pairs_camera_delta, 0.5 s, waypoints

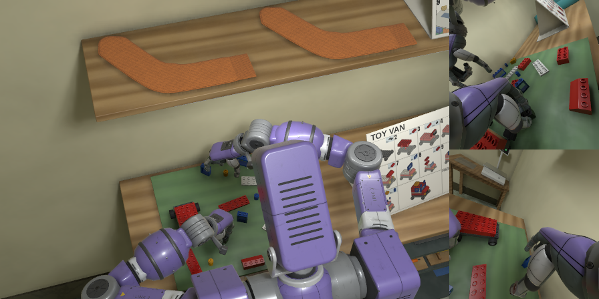R -8 67 1774, 0 59 81, -97 -19 14, 50, tips 15 2 124, 15 91 125, 6 43 74, -10 40 66. L -5 260 1730, 1 58 82, -51 70 -49, 11, tips 15 -33 124, 24 -58 126, 6 -59 125, -10 -40 61. Base. Camera 2361, 0 -59 -81

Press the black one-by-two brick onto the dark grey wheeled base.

R: position x=+0 y=+0 z=+0 rotation rx=+0.1 ry=-0.2 rz=-0.1 grip=+1 thumb thumb_x=+0 thumb_y=+0 thumb_z=+0 index index_x=+0 index_y=-1 index_z=+0 middle middle_x=+0 middle_y=+0 middle_z=+0 ring ring_x=+0 ring_y=+1 ring_z=-1 | L: position x=+72 y=-6 z=-7 rotation rx=-0.6 ry=+5.7 rz=+7.5 grip=-11 thumb thumb_x=+2 thumb_y=-14 thumb_z=-4 index index_x=-1 index_y=+8 index_z=-2 middle middle_x=-1 middle_y=+7 middle_z=-3 ring ring_x=+0 ring_y=-1 ring_z=-4 | base forward=+0 left=+0 turn_left=+0.0
